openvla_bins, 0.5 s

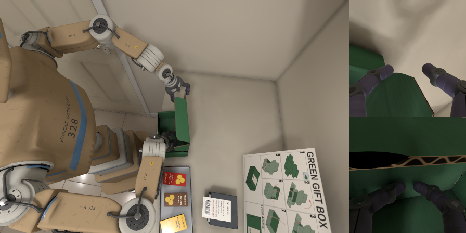R 3 117 836, 36 0 93, -21 -98 8, 10, tips 0 -11 144, 0 15 146. L 45 -101 815, 41 35 84, 72 -70 -6, 40, tips 0 28 146, 0 -28 147. Base. Camera 1670, -4 -41 -91

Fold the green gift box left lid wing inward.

128 128 128 128 128 128 69 128 124 128 128 128 128 113 149 115 116 128 108 81 128 128 128 128 128 128 128 128 128
